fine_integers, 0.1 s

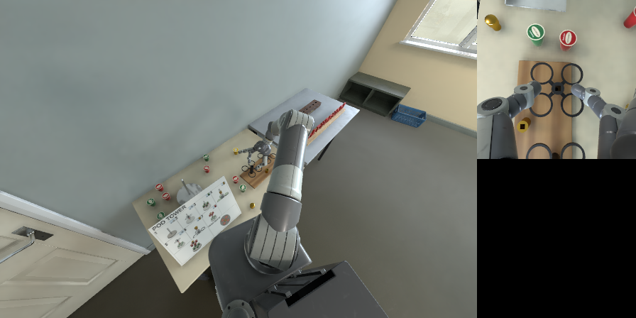R 563 -241 940, -14 53 -84, 95 31 4, 49, tips 0 -37 176, 30 125 157, 0 35 178, -30 125 157. Base. Camera 9 125 1819, 57 -26 -78, -41 -91 0
56342,-24100,93961,-15443,-21525,-5078,4924,0,-3740,17571,3034,12453,15712,0,3514,17772,-3034,12451,15713,0,0,0

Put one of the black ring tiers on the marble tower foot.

56361,-24340,93642,-15487,-21579,-5031,5025,0,-3717,17542,3034,12511,15710,0,3582,17764,-3034,12509,15711,-6,-1,-3
